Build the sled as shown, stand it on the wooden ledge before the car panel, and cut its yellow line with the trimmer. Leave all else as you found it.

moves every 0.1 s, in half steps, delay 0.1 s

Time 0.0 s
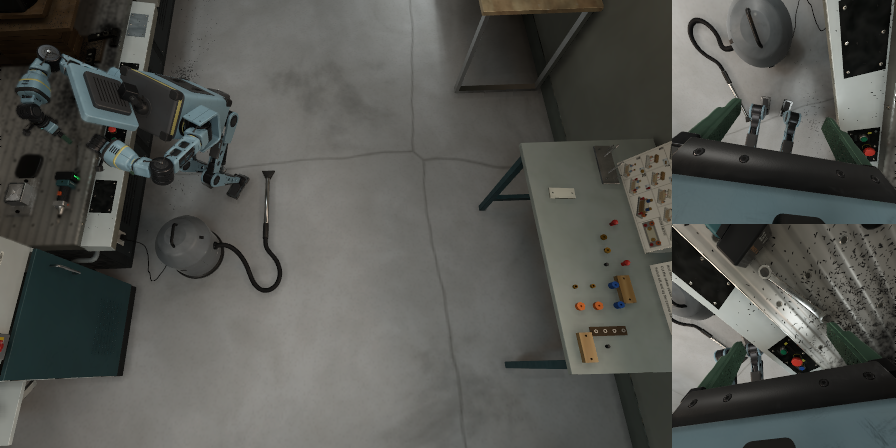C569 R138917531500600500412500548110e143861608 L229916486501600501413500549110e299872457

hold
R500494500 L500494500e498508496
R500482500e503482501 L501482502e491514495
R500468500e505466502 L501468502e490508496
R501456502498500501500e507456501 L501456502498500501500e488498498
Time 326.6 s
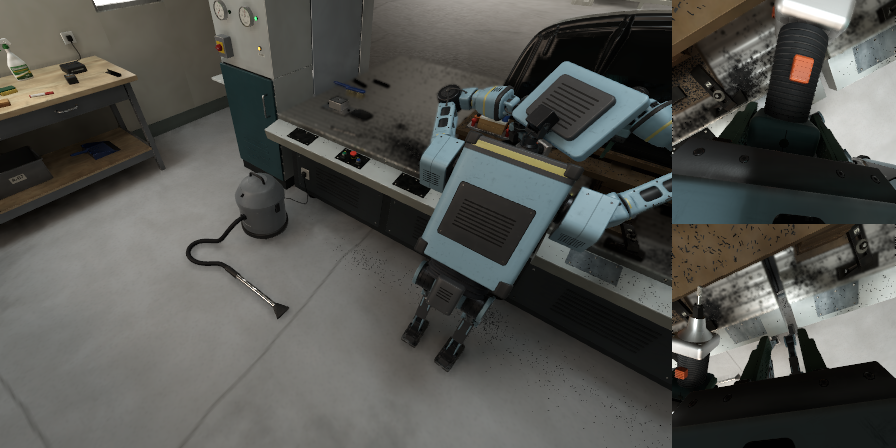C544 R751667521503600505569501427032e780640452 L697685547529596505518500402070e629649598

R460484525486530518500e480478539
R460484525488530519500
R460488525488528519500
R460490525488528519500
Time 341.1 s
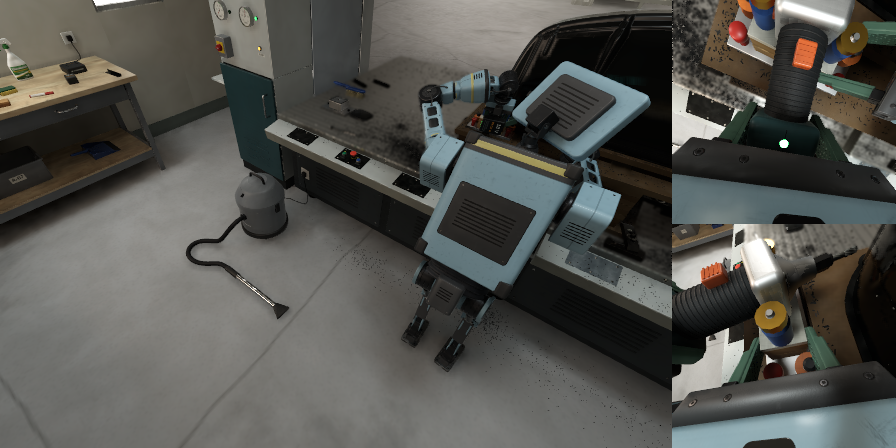C544 R709687621439563548562500578056e737668519 L688679604513596526589500454070e608650601

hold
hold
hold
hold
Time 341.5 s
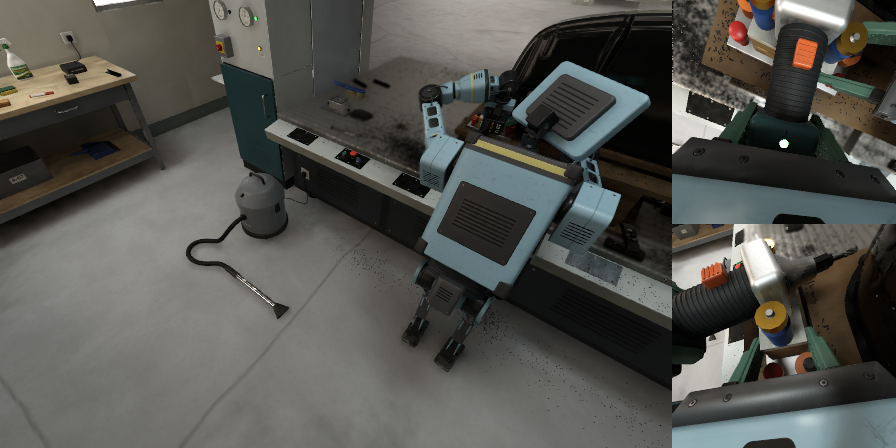C544 R709687621439563548562500578056e737668519 L688679604513596526589500454070e608650601

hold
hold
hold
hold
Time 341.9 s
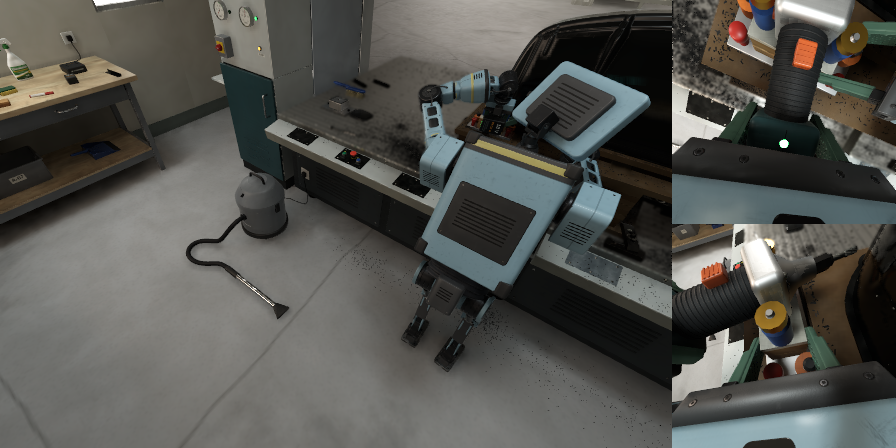C544 R709687621439563548562500578056e737668519 L688679604513596526589500454070e608650601

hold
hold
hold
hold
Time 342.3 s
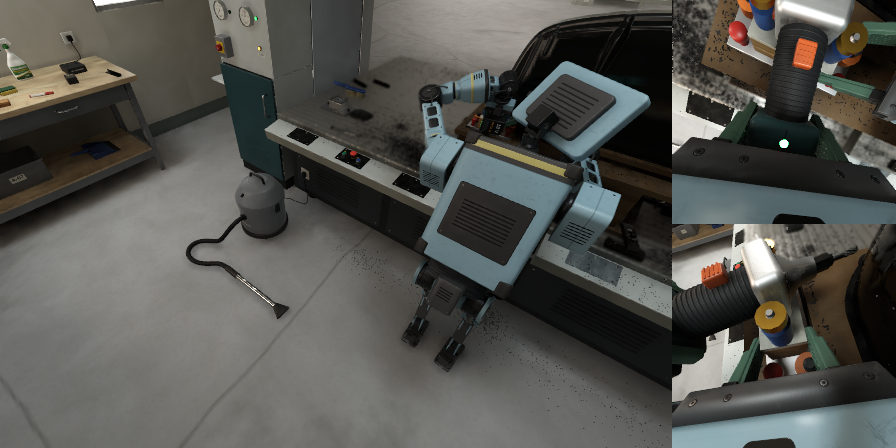C544 R709687621439563548562500578056e737668519 L688679604513596526589500454070e608650601

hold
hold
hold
R501500503 L503492506504494497500
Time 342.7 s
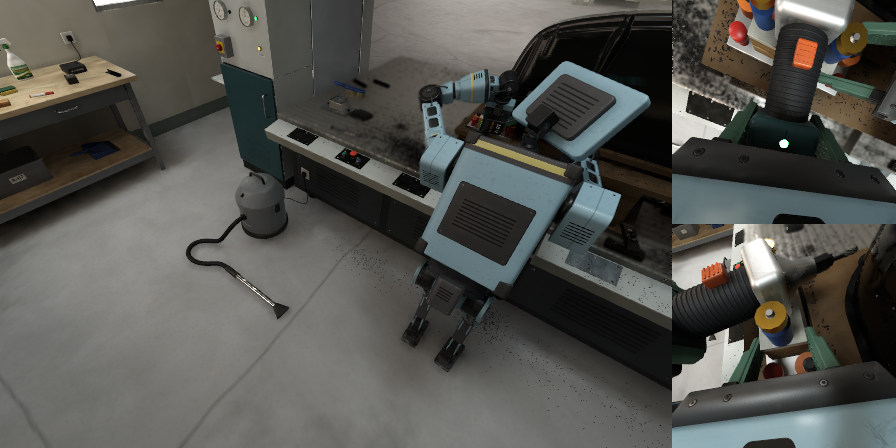C544 R709687621439563548562500578056e737668519 L688679604513596526589500454070e608650601

R500502504 L508492511504492497500
L511494517504492497500
L514496521505492498500
L514496521505490498500
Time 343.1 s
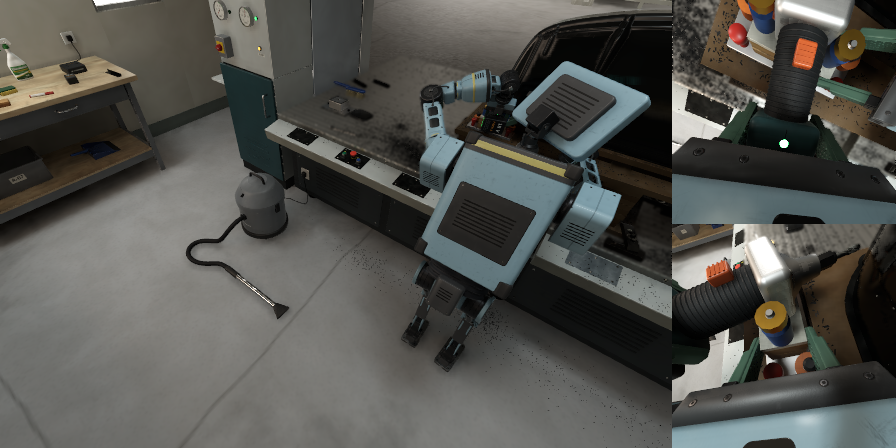C544 R709687621439563548562500578056e736668519 L689679605512596526590500457070e609650601

L512496520504490497500
L510494516
L506494514503494499500
L504494513503496499500
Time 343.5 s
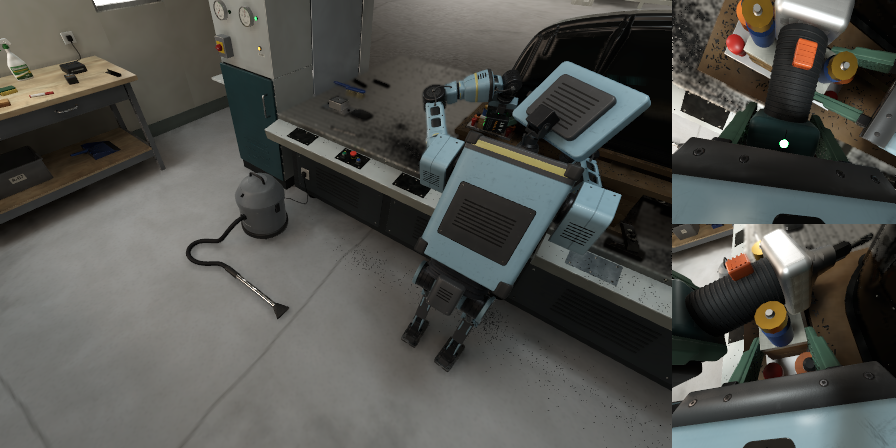C544 R709687621439563548562500578056e736668519 L692679609512595528592500461070e612650601

L502494510
L500494504501504498500
L501494498502508501500
hold
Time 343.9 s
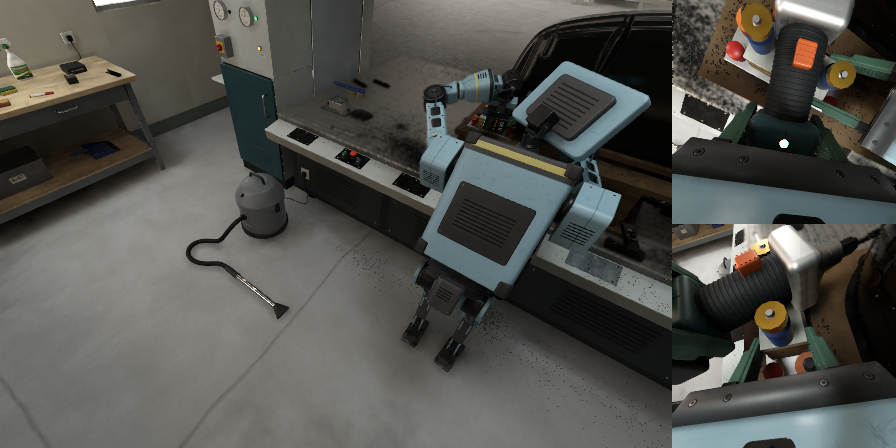C544 R709687621439563548562500578056e736668519 L693680611512595528592500461070e613651601

L503494495
L500494496501506498500
L498494495501508498500
L496494495500510500500
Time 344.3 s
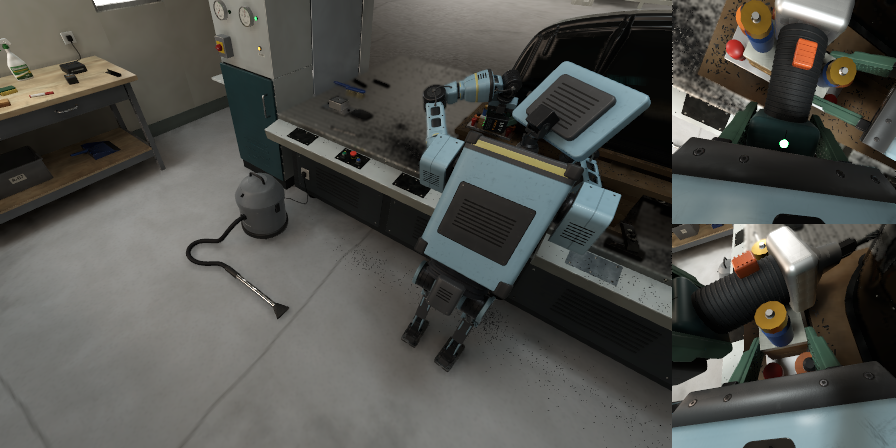C544 R709687621439563548562500578056e736668519 L692680610512595528592500460070e613651601

L494494495500512500500
L492494494501512498500
L492494494500512500500
L492494494502514501500
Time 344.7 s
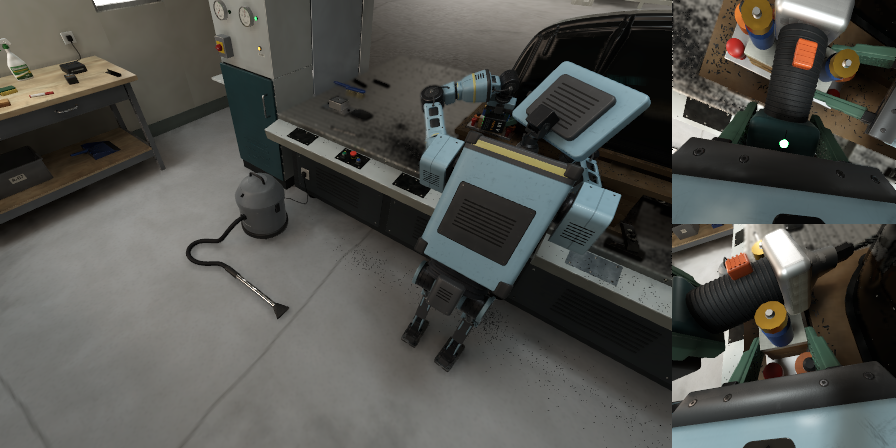C544 R709687621439563548562500578056e736668519 L691679609514595527589500455070e610651602

L493494496502514501500
L493494496500512500500
L493494496501512498500
L492494498501514498500
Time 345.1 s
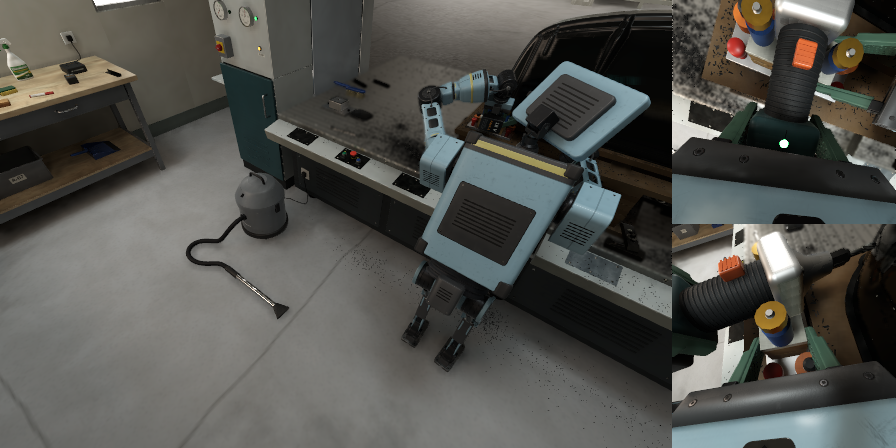C544 R709687621439563548562500578056e736668519 L689679608515595526586500449070e608652602

L491494500500514500500
L491494500500514500500
L493496501503514499500
L493496501503512499500
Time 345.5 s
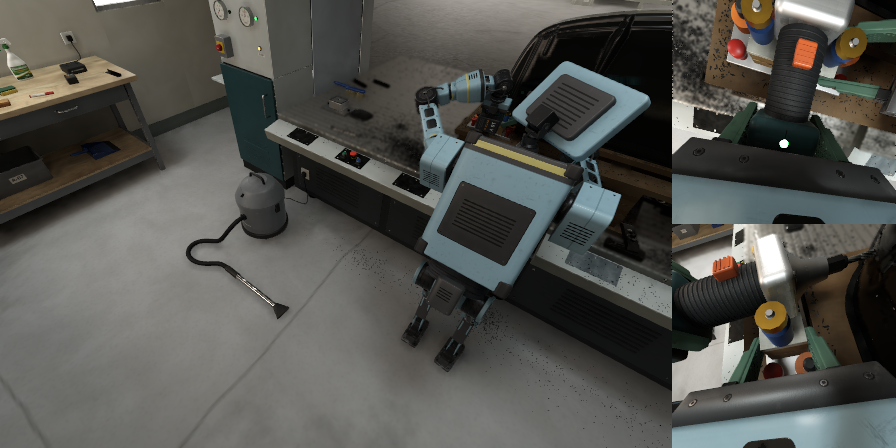C544 R709687621439563548562500578056e736668519 L686679608517595525582500442070e605653602

L492494503500514500500
L490494502500514500500
L492496503500514500500
L491496504500514500500
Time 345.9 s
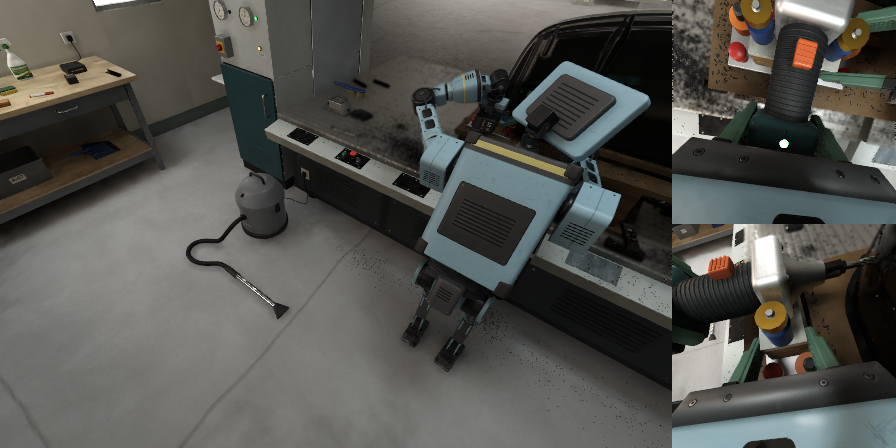C544 R709687621439563548562500578056e736668519 L684679609520595524576500435070e602654602

L491496504500514500500
R503502504 L491496504500512500500
L494496503502512501500
R510502498 L498496499
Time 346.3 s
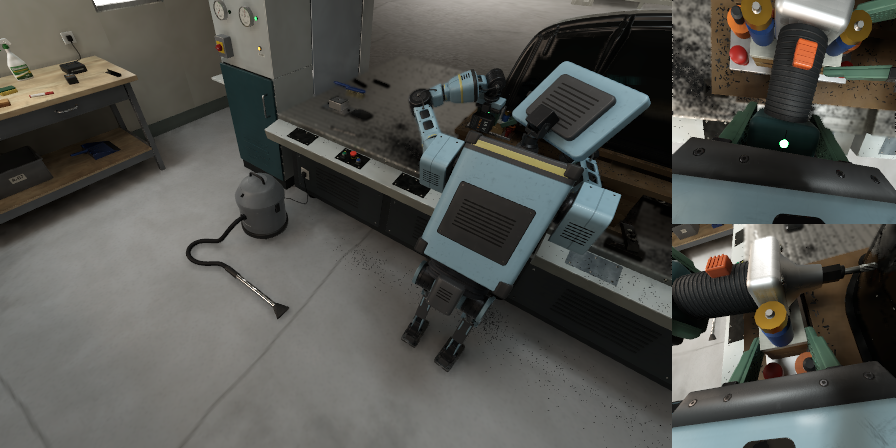C544 R709687621439563548562500578056e736668519 L682679610522595522570500429070e599655602

R514502494 L505496494e505492498
R519502490 L508494488e505492498
R522502489 L509494487e507494499
R521502490 L508494488e504496500
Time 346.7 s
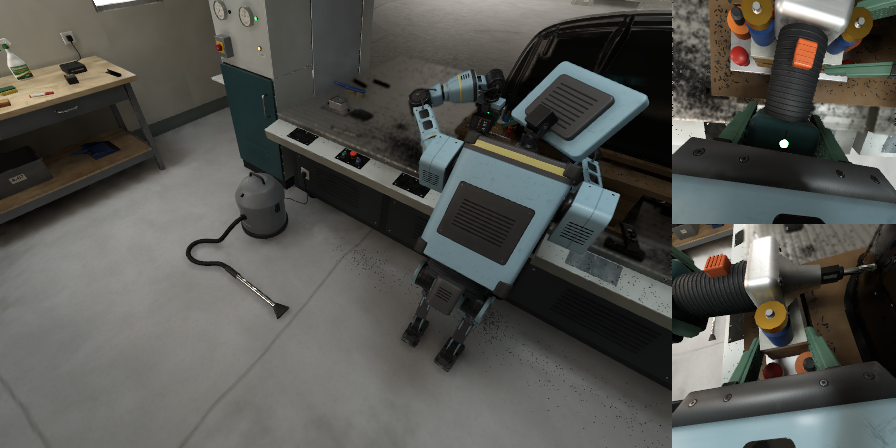C544 R710687620439563549562499578056e739669518 L682680609522595522569500428070e598655602

R517502493 L506496492e503494499
R517502493 L506496492
R518500491 L509496491
R521500490 L510494489
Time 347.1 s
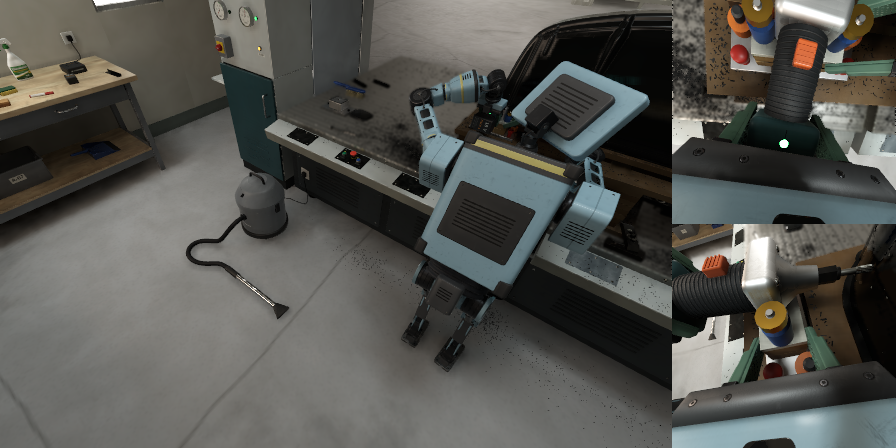C544 R711687619439563549562499578056e742669517 L683680607522595522569500428070e599654602

R521500490 L509494491
R518500491 L508494493
R518500491 L508496493500500500500
R518500491e516494490 L509496491
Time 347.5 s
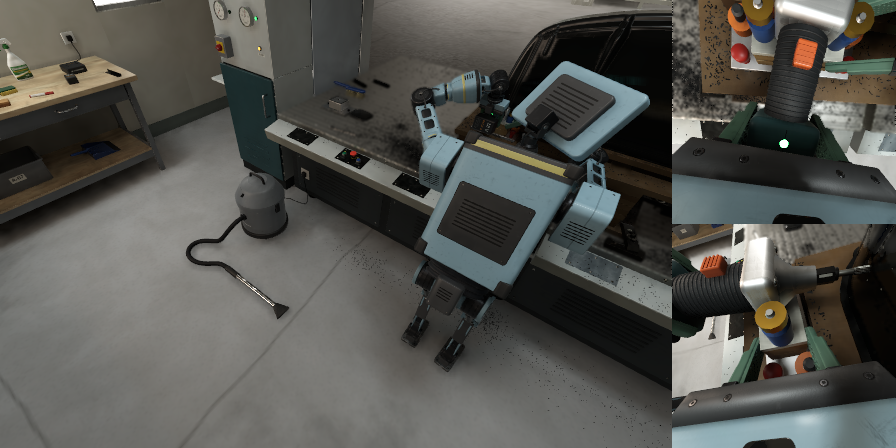C544 R713687617440563549562499578056e744670515 L685679605522595522569501428070e601654602

R518500491 L511496492
R521500490 L511494492
R518500491 L508494493
R518500491 L510494494
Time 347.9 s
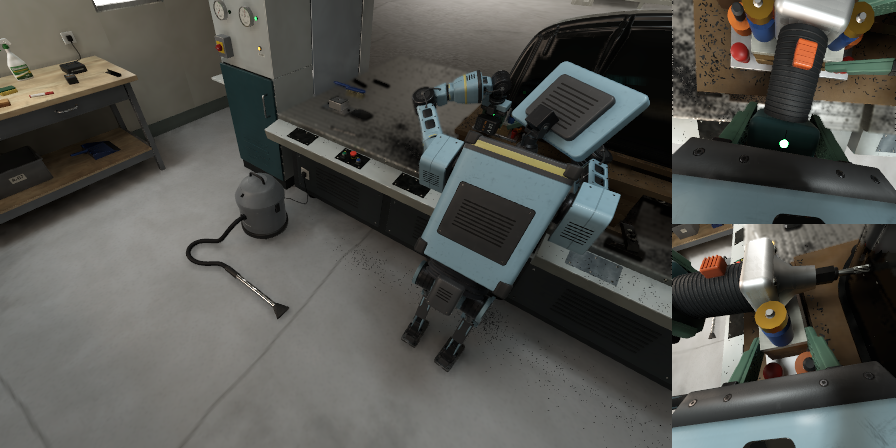C544 R715687616439563549562499578056e747669514 L687680604522595522570500428070e602653602

R521500490 L511496492
R524500488 L513496489
R524500488 L514494489
R524500488 L513494489
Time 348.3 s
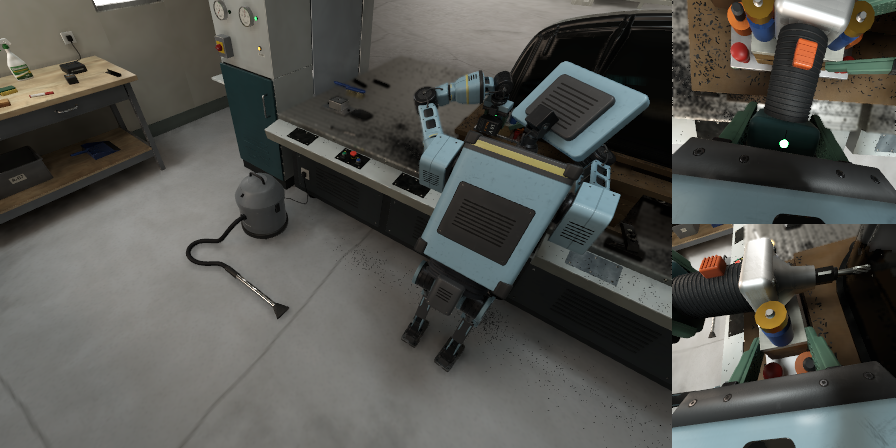C544 R717687614439563549562499578056e749670513 L688680602522595522570500428070e604653602

R524500488 L514494489
R524500488 L514496489
R525500486 L515496488
R525500486 L515496488
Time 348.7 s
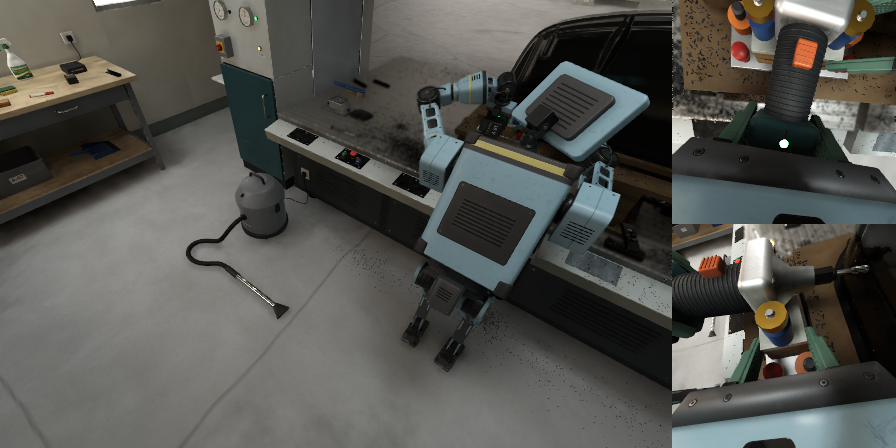C544 R719687612439563549562499578056e752671511 L691680600522595522570500428070e607652602

R525500486 L516494486
R528500485 L516494486
R528500485 L515494488
R525500486 L515496488
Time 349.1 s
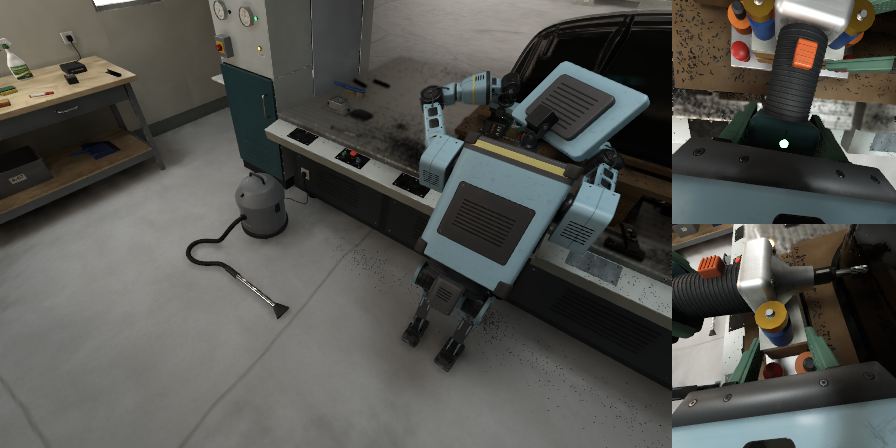C544 R723687610439563549562499578056e756671508 L694680597522595522570500428070e610652602

R525500486 L515496488
R524500488 L515496488
R524500488 L514494489
hold
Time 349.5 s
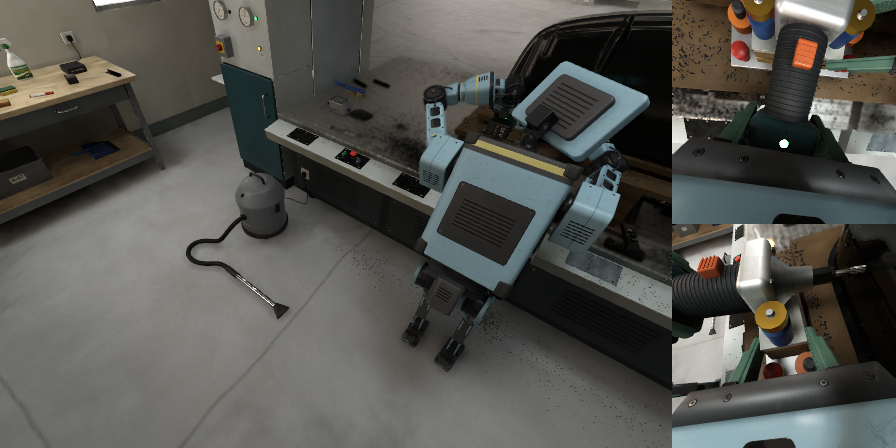C544 R725687607439563549562499578056e759672506 L697680595522595522570500428070e613651601

hold
hold
R496502507 L486494502
R483502516 L471492503e466496500
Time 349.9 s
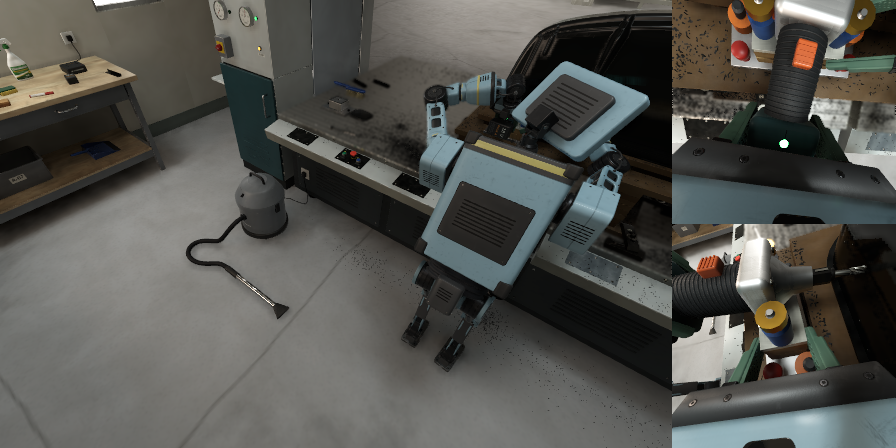C544 R726687607439563549562499578056e760672505 L697679594522595522569500428070e615651601

R475502523 L466492509e466498500
R468502526 L470492518e472502501
R471502526 L475494523e477506501
R475502523499500502500 L478494520e475504501
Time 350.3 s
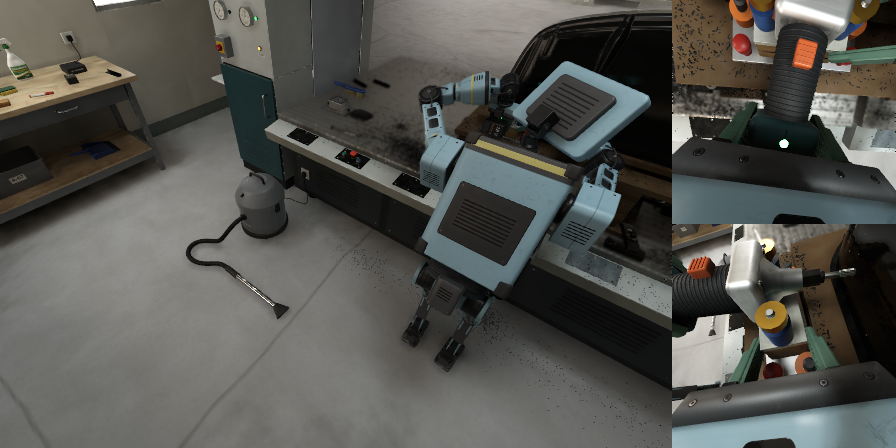C544 R722687610440563549562499578056e756672508 L691679596522595521569500427070e609652602

R475502523 L479494519e473502500
R473502522 L478492520e476500499
R472502524 L477492522e478504500
R472502524 L476494521e476504499
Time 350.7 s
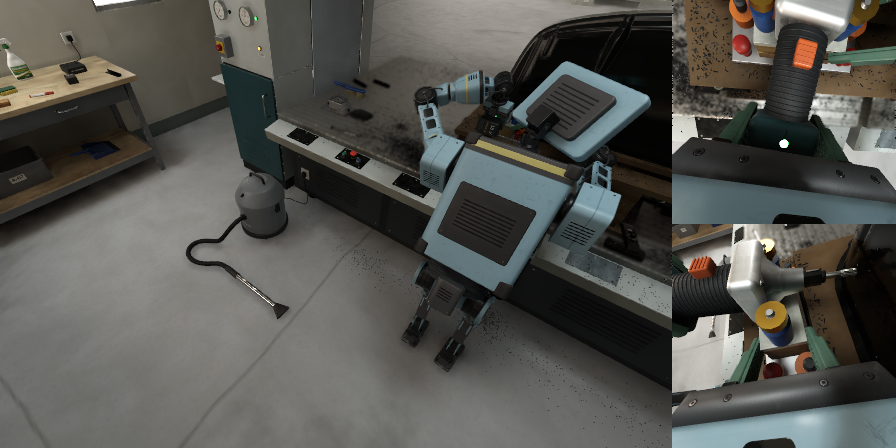C544 R717687614440563549562499578056e750671512 L686679601522595521569500427070e603653602

R473502522 L478494520e476504499
R473502522 L480494521501498498500e479502498
R473502522 L481492524e479502498
R473502522 L482492522503496499500e485504499
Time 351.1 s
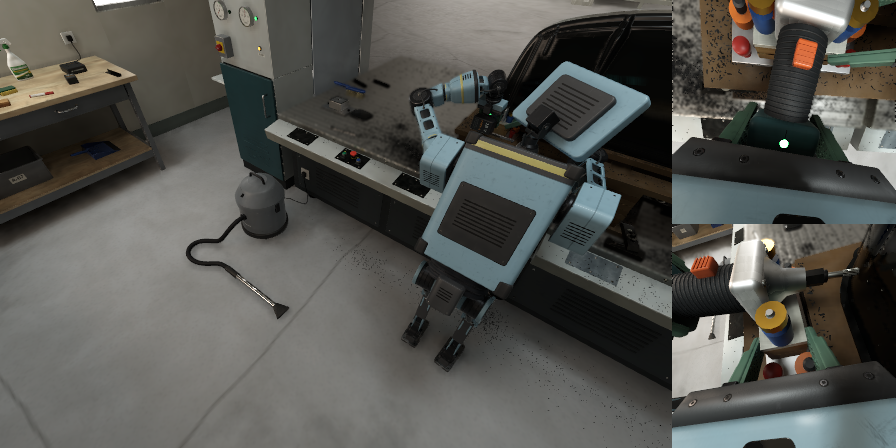C544 R712687618440563549562499578056e743669516 L682679605522595521569500428070e599654602

R477502518 L495494513503488499500e498496499
R486502511 L509494505503480499500e513492500
L520492497501474498500e530486499
R496502503 L526492493501470498500e534486500
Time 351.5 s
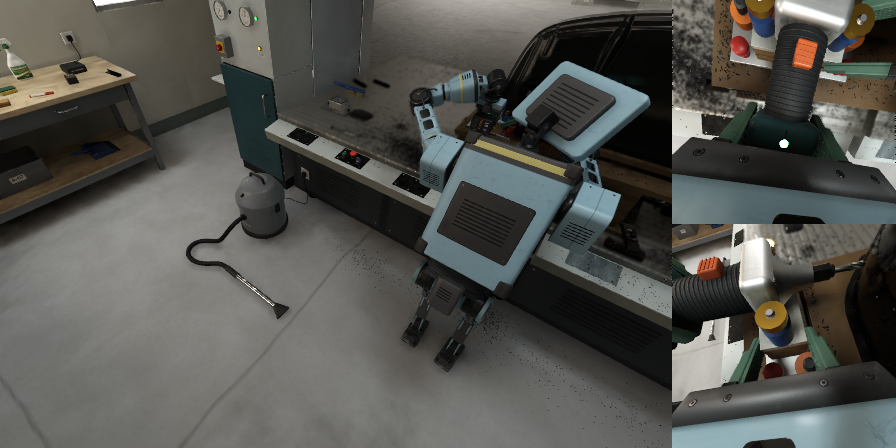C544 R709687621440563549562499578056e737668519 L682679607519595523576500435070e599654602

L528494499501470498500e537486499
L525494504503474499500e533484497
L514492503503484499500e520486497
L504492502e505494498
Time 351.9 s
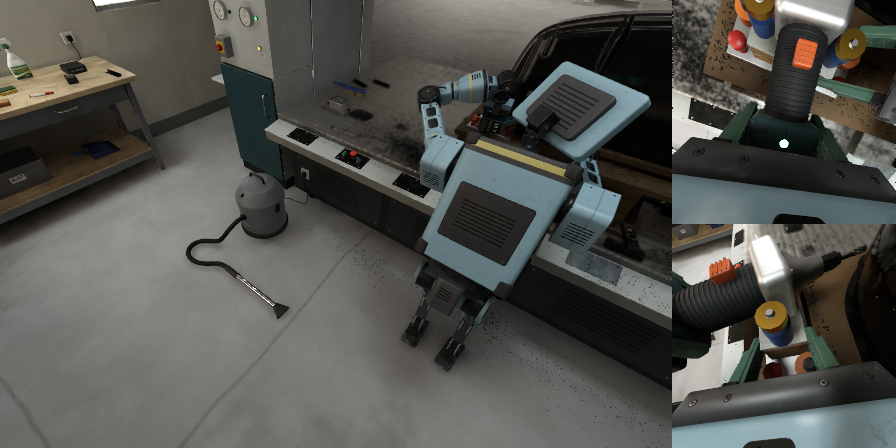C544 R709687621440563549562499578056e736668519 L688679606514595527588500452070e607652602

Le498498499
hold
hold
R499502502 L503494506503494499500
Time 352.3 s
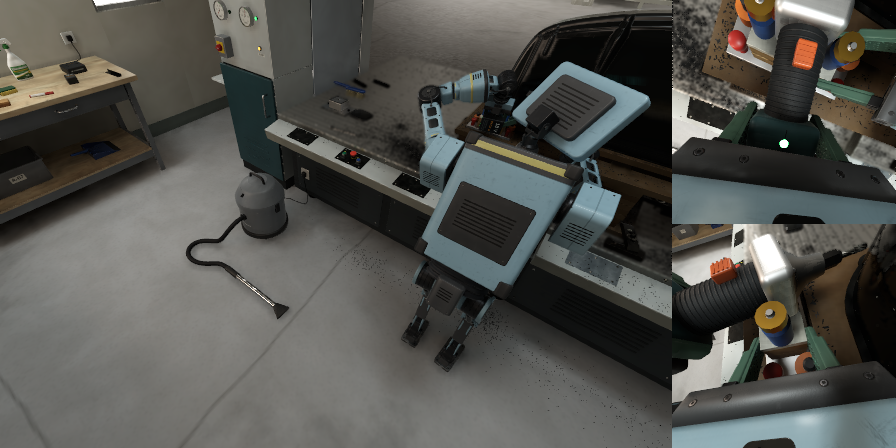C544 R709687621440563549562499578056e736668519 L688679607514595527588500452070e607651602

R500502500 L511494510503490499500
L511494513503488499500
L511492513503488499500
L509492514503488499500
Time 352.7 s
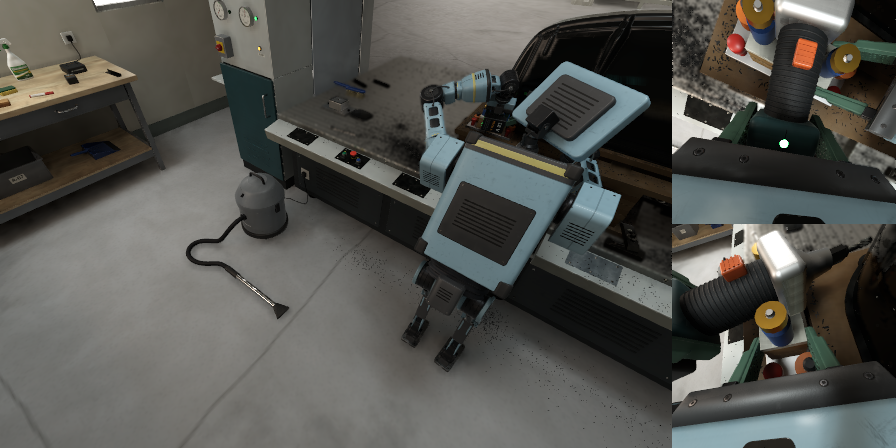C544 R709687621440563549562499578056e737668519 L691679608513595528590500457070e610651602

L509494514503488499500
L504494513
L501494512
L500492504500502500500
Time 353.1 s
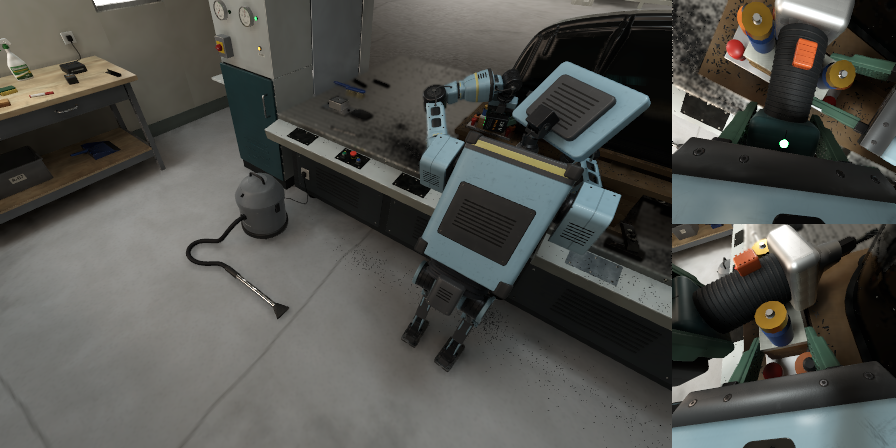C544 R709687621440563549562499578056e737668519 L693679611512595528592500462070e613651601

L501492498502506501500
hold
L502494496503506499500
L500492496
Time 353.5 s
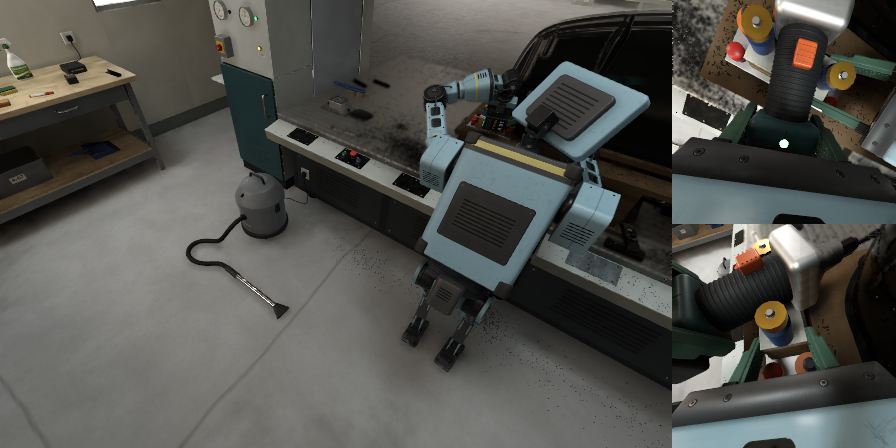C544 R709687621440563549562499578056e737668519 L692679611511595528592501461070e613651601

L498492495501508498500
L497492494501510498500
L495494493503512499500
L494494495502512501500
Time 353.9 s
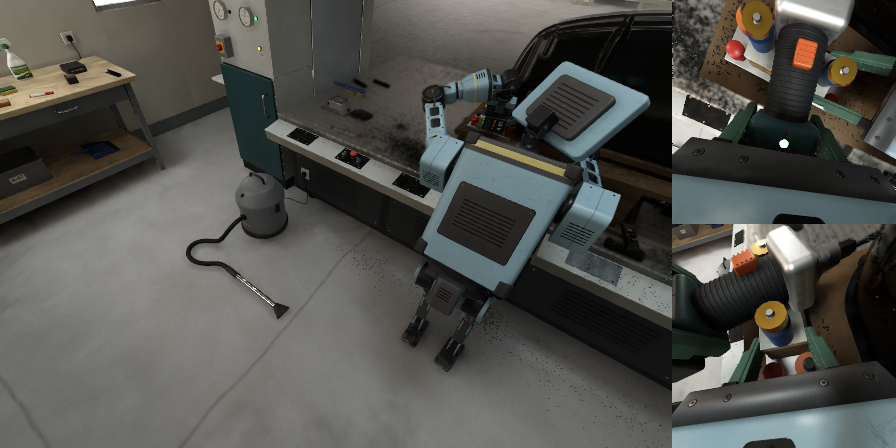C544 R709687621440563549562499578056e737668519 L692679610513595528591500458070e612651602

L494494495500514500500
L491494495500514500500
L491494495502516501500
L492494494502516501500
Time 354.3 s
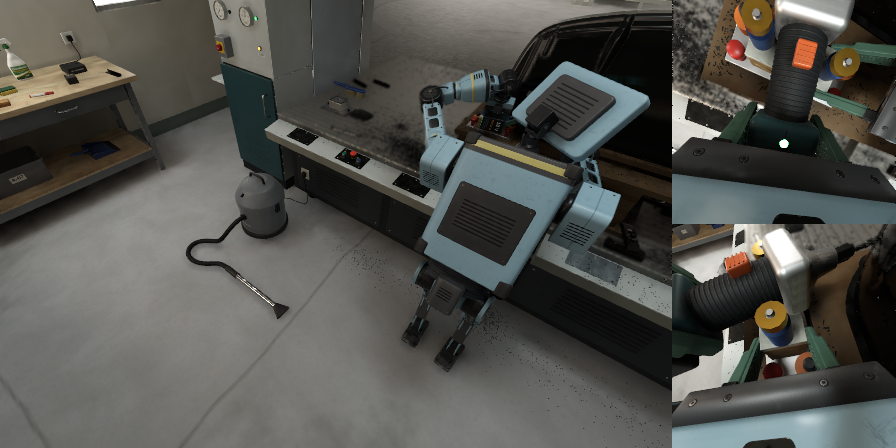C544 R708687621439563548562499579056e737668519 L690679609515595527588500453070e609652602

L492494494500516500500
L492494494500516500500
L493494496500516500500
L494494499502514501500
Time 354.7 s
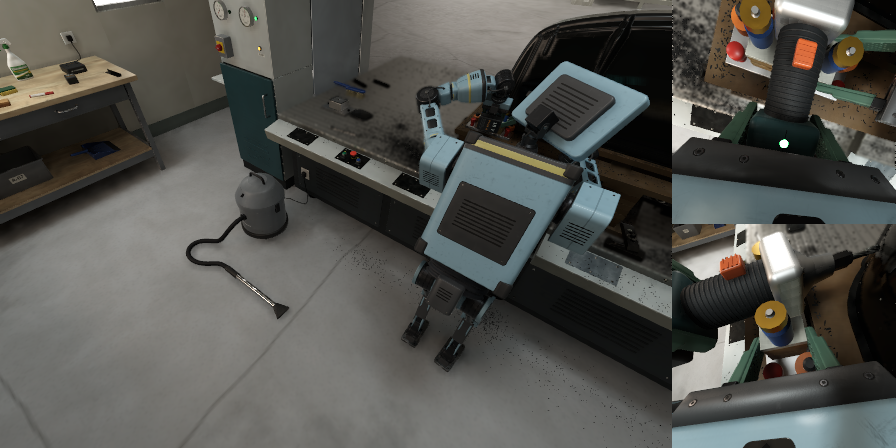C544 R708687621439563548561499579056e736668519 L687679609516595526584500446070e606652602

L496494500502514501500
L496494500501516498500
L496494500501516498500
L495494502500516500500
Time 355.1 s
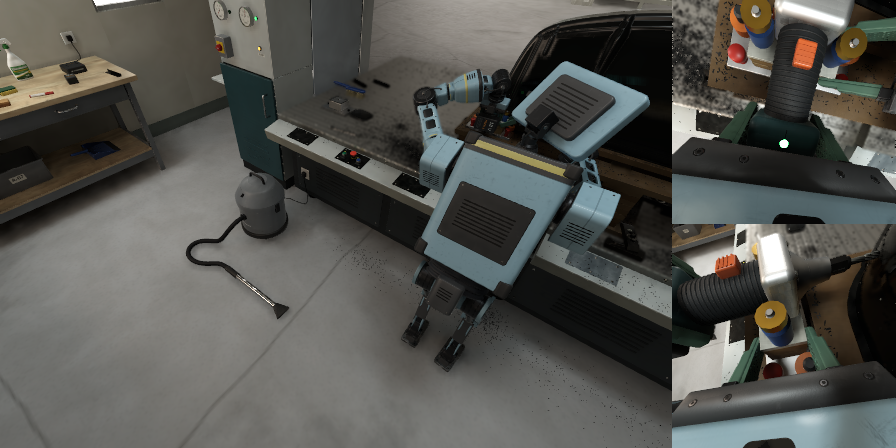C544 R708687621439563548561499579056e736668519 L685679609518595525580500440070e603653602

L495494502500516500500
L495494502501516498500e485502499
L496494503501516498500
R507502499 L496494503502516501500
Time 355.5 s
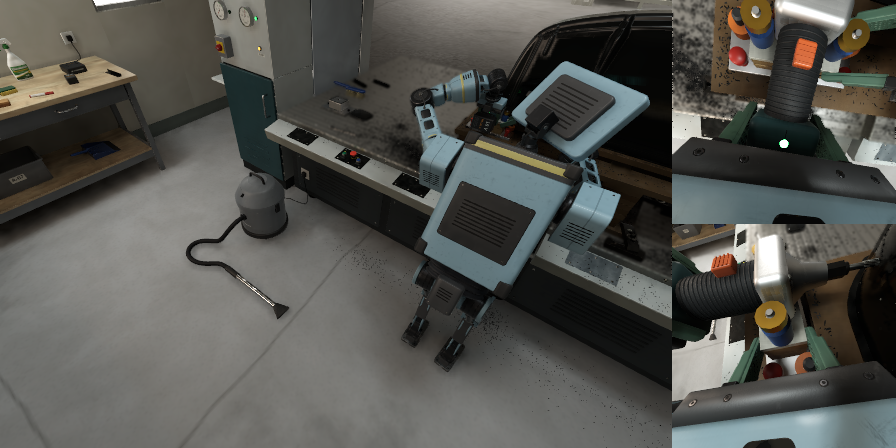C544 R708687621439563548561499579056e736668519 L683679610521595523574500433070e600654602

R508502497 L499494502502514501500
R514502494 L504496497501510498500
R519502490 L508496493
R523502487 L512494490
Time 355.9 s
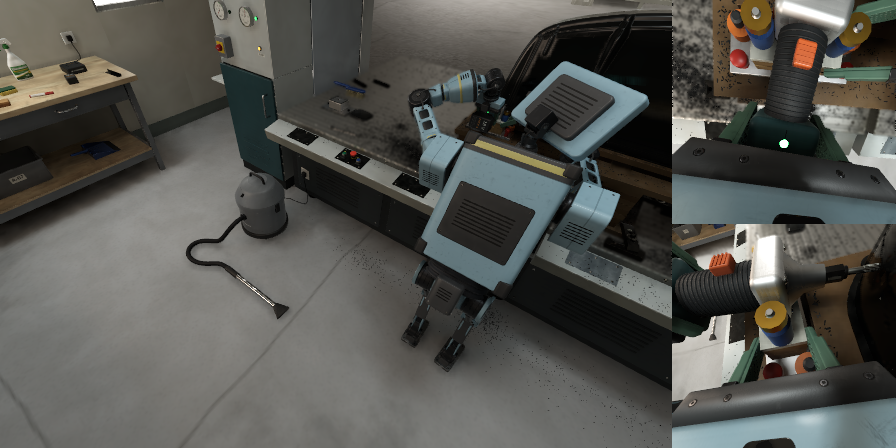C544 R708687621439563548561499579056e737668519 L682680610522595522570500429070e598655602

R522502489 L512494490
R521502490 L510494494
R521502490 L510494494
R522502489 L513494493
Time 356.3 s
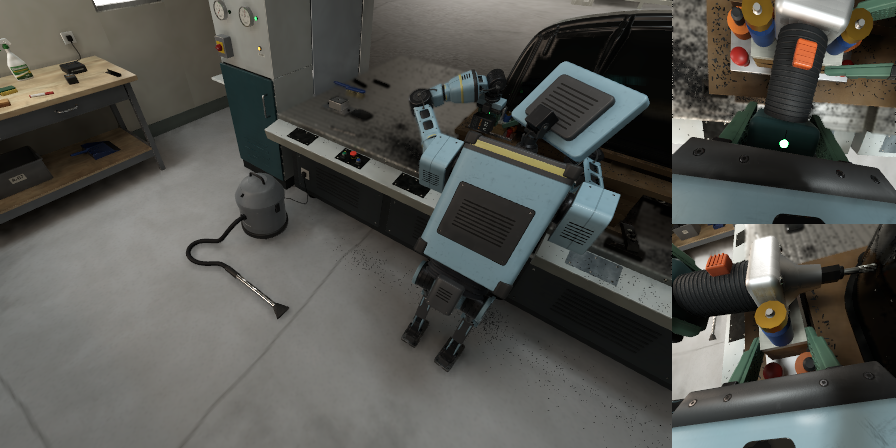C544 R710687619439562549562499579056e741669517 L683679608522595521570500428070e599655602

R522502489 L513494493
R518502491 L512494495
R518502491 L511494497
R518502491 L513494496
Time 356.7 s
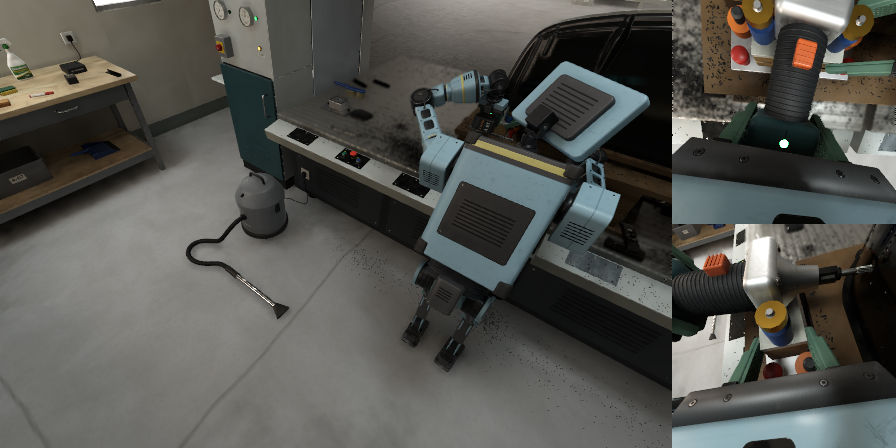C544 R712687618439562549562499579056e744670516 L684679606522595521569500428070e600655602

R521502490 L514494494e507494499
R521502490 L514494494500500500500e507494499
R519502490 L513496496e507494499
R516502490 L513496497e507494499
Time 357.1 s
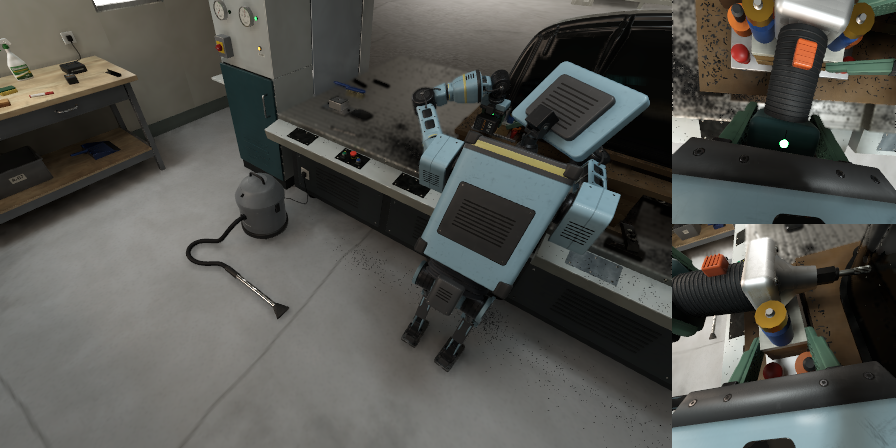C544 R714687617439562549562499579056e746670515 L686679605522595521570500428070e602654602

R516502490 L513496497e509498500
R519502490 L513496496e509498500
R523502487 L516496495e509498500
R523502487 L516496495e512496499
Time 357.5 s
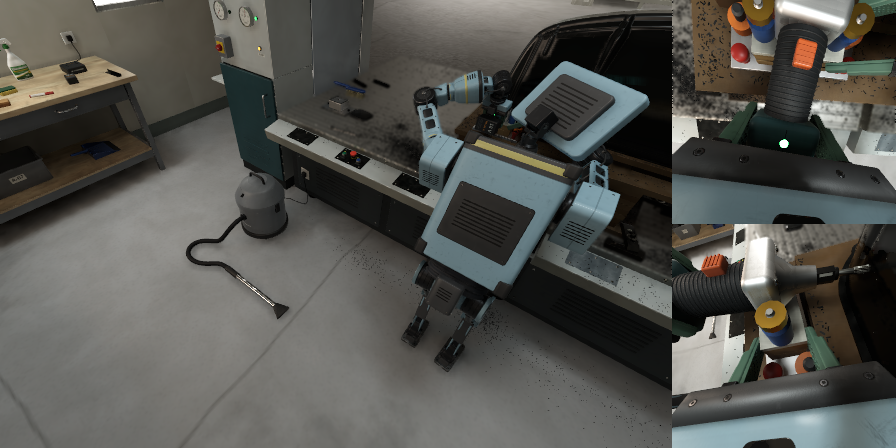C544 R715687615439563549562499578056e748671513 L687679603522595521570500428070e604653602

R522502489e517494489 L516496495e512496499
R522502489 L516496495e512494499
R523502487 L517496493e516496499
R525502486 L520496492e512496499
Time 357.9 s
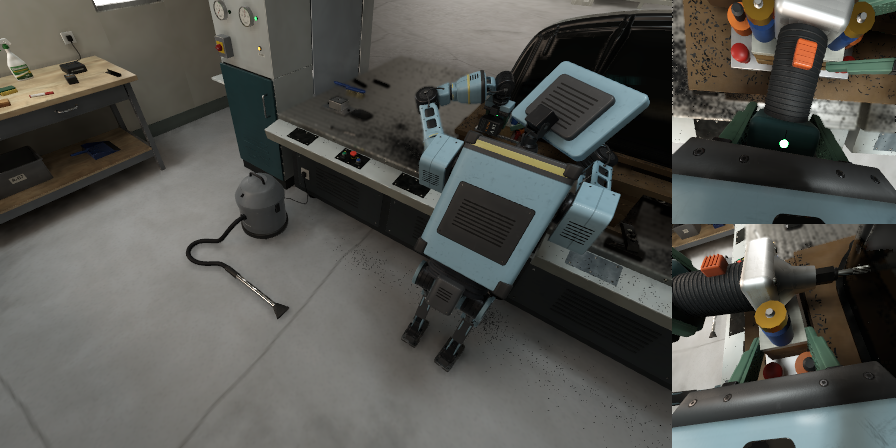C544 R718687613439562549562499579056e751670511 L689679601522595521570500428070e606653602

R526502484 L521496490e514494498
R526502484 L521496490e516496499
R526502484 L520496492e516496499
R525502486 L520496492e514494498
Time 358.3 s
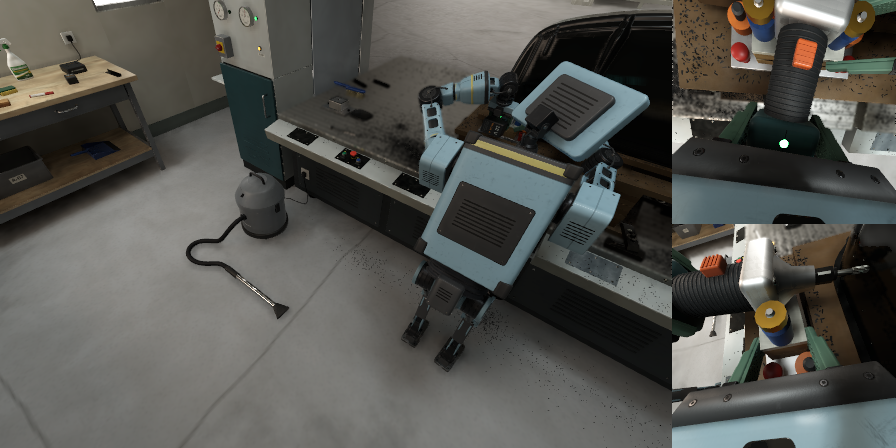C544 R721687611439562549562499579056e755671509 L692679598522595521570500428070e609652602

R525502486 L520496492e517494498
R525502486 L520496492e517494498
R526502484 L520496492e514496498
R525502486 L520496492e514496498
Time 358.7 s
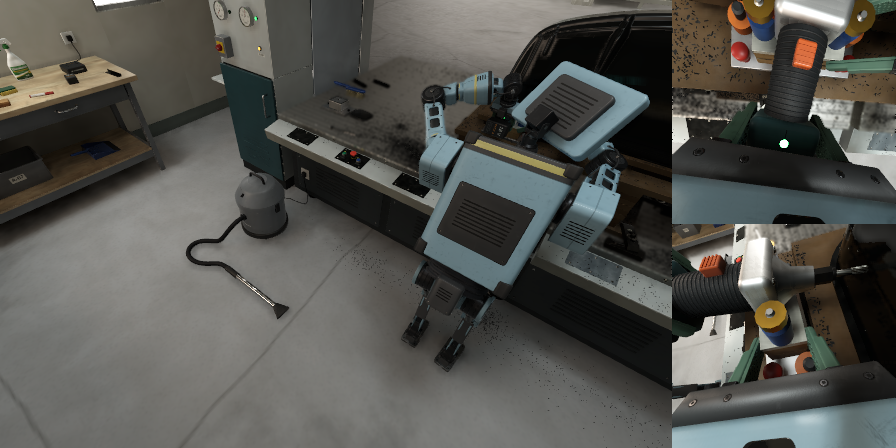C544 R724687608439562549562499579056e758671507 L695679596522595521570500428070e612651602

R523502487 L516496495e513496497
L512496499e510498498
Le503498499
hold
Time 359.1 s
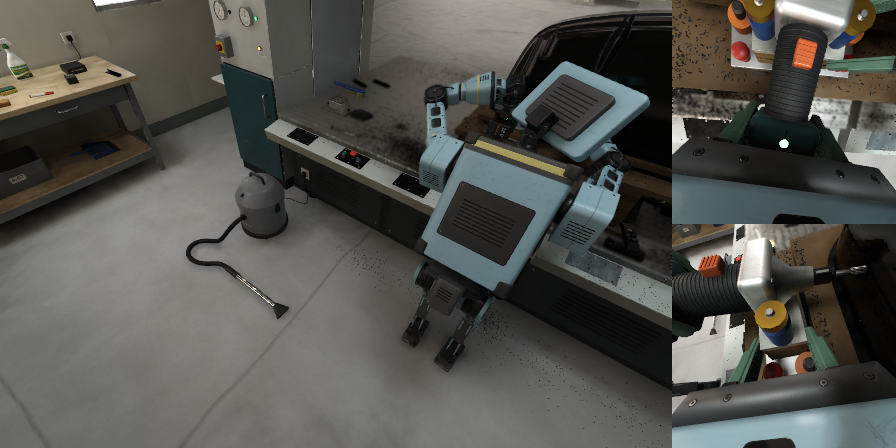C544 R726687607439562549562499578056e760672505 L697679594522595521569500428070e614651601

hold
hold
R510502494 L507496504
R513502493 L508496502
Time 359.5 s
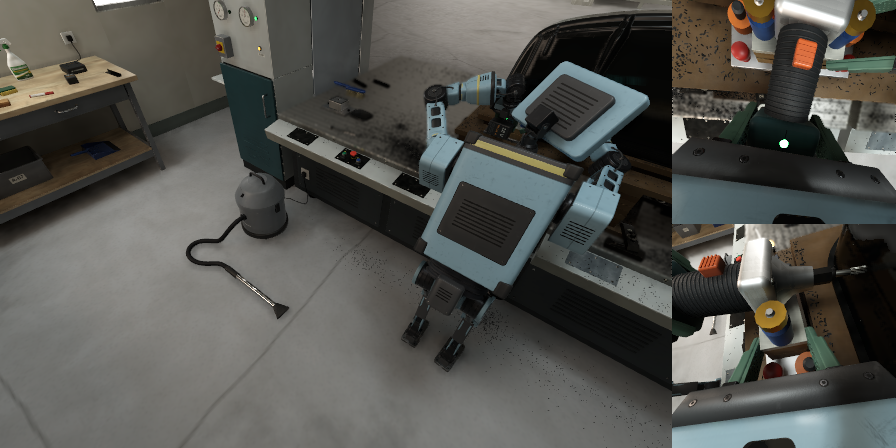C544 R726687607439562549562499578056e760672505 L697679594522595521569500428070e614650601

R515502492 L512496499
R519502490 L515496497
R521502486 L516496495
R523502485 L519496494
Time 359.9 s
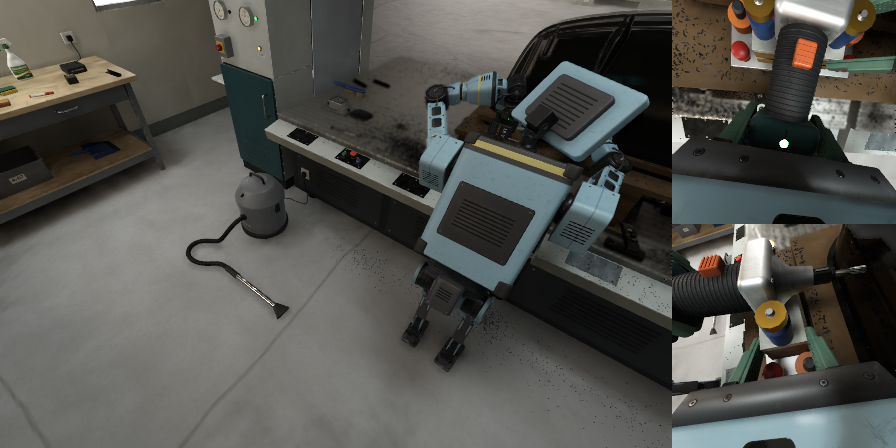C544 R727687606439562549562499578056e761672504 L698679593522595521570500428070e616650601

R523502485 L519496494
R523502485 L520496492
R523502485 L520496492
R526502484 L520496492
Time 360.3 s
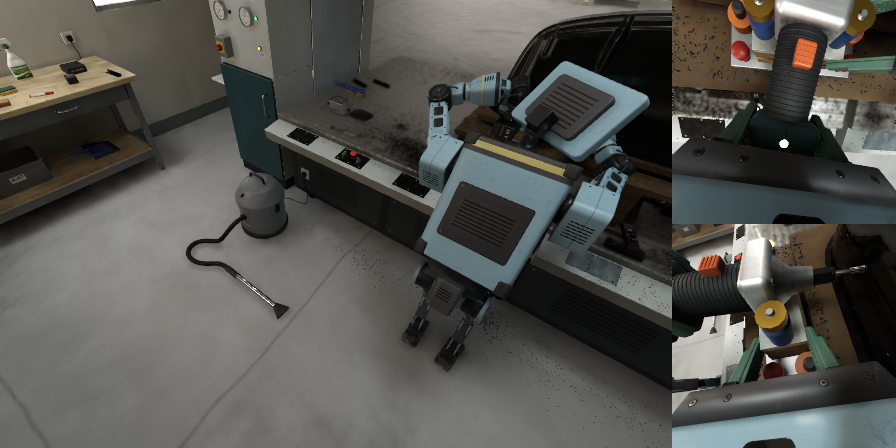C544 R730687603439562549562499578056e763673502 L701679591522595521570500428070e619650600

R526502484 L520496492
R525502486 L520496492
R523502485 L520496492
R523502485 L520496492
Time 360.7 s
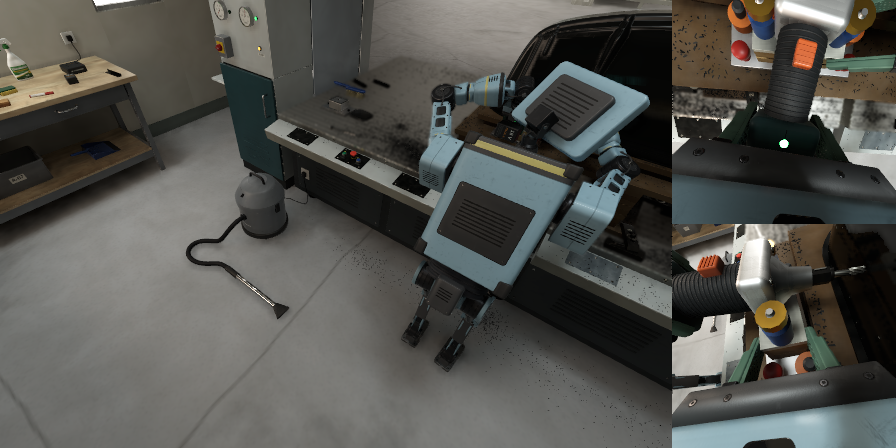C544 R733687601439562549562499579056e766673500 L704679588522595521570500428070e622649600

R526502484 L522496493
R525502486 L522496493
R523502485 L520496492
R523502485 L522496493
